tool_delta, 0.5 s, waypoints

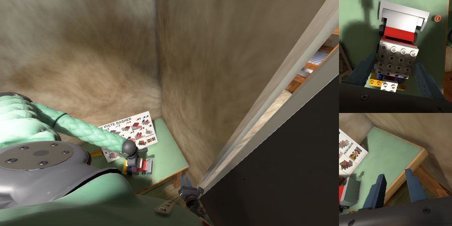R 97 840 219, -18 39 90, 89 45 -1, 35. L -227 797 309, 2 100 0, 4 0 -100, 70. Base. Head 25 45. Camera 915, 0 71 70, 100 0 0

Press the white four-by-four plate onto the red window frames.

R500500500500500500500 L502499490499497535500 E499500
